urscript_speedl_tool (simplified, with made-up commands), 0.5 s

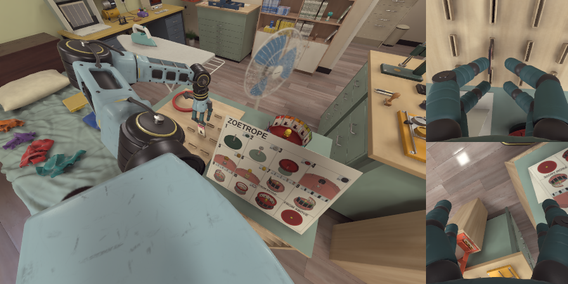R 424 268 -67, 0 100 0, -52 0 85, 112, tips 19 -66 131, 19 66 131, -19 66 131, -19 -66 131. L -49 497 495, 0 100 0, 48 0 88, 18, tips 18 17 131, 19 -17 131, -19 -17 131, -19 17 131. Base. Head 59 54. Camera 623, 0 81 59, 100 0 0

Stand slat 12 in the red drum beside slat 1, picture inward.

right: speedl(in_tool([0.000, 0.000, 0.000, 0.00, 0.00, 0.00]), a=5)
right: rq_move(0)
right: set_thumb([0.000, 0.000, 0.000])
right: set_index([0.000, 0.000, 0.000])
right: set_middle([0.000, 0.000, 0.000])
right: set_ring([0.000, 0.000, 0.000])
left: speedl(in_tool([0.005, -0.006, 0.002, 0.00, 0.01, 0.04]), a=5)
left: rq_move(212)
left: set_thumb([0.000, 0.000, 0.000])
left: set_index([0.000, 0.000, 0.000])
left: set_middle([0.000, 0.000, 0.000])
left: set_ring([0.000, 0.000, 0.000])
set_base([0.000, 0.000, 0.000])
set_head([0.00, 0.00])
